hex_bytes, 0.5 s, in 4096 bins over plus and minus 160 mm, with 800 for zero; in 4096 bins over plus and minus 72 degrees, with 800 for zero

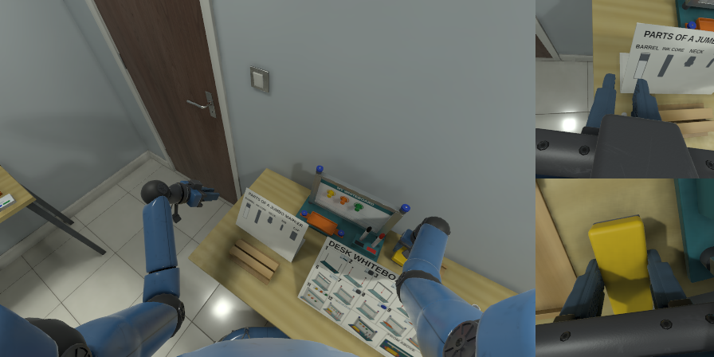R 546 907 336, 0 100 0, -75 0 67, 47. L -205 700 481, 54 70 46, 71 -9 -70, 22. Base. Head 0 52. Camera 957, 0 78 62, 100 0 0

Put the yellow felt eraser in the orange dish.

7B9752365848769715859800800800800800800C50800800800800800
